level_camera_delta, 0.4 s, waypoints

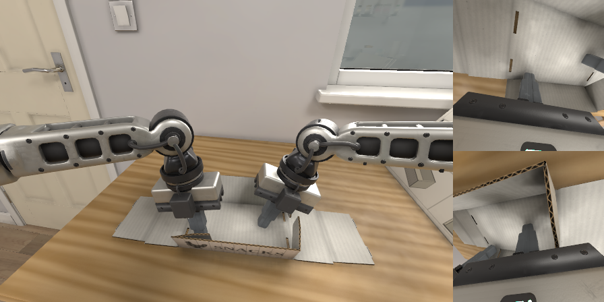R 80 348 327, -34 94 5, 93 35 -11, 0. L -49 336 286, 17 98 -6, 98 -17 -12, 0. Base. Camera 1143, 0 48 88, 100 0 0

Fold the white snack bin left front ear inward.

R500515499499500499500 L494498532500500500500 B500500500
